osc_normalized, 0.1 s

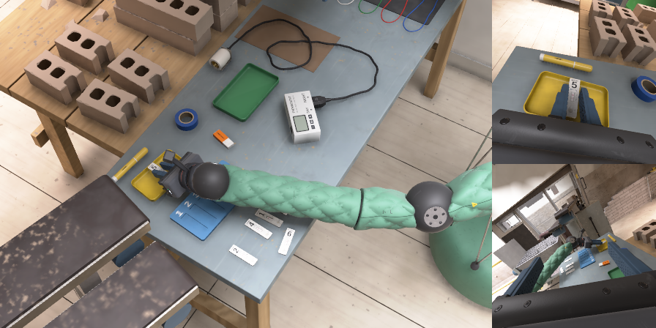R 671 -387 317, 86 51 -7, 47 -83 -30, 110. L 1130 -205 39, 45 -71 -54, -84 -54 0, 19. Camera 1200 737 1424, -16 -53 -83, -94 34 -3

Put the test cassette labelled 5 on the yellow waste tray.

[0.000, 0.000, 0.000, 0.000, 0.000, 0.000, -1.00, 0.007, 0.002, -0.018, 0.000, 0.000, 0.000, 1.00]
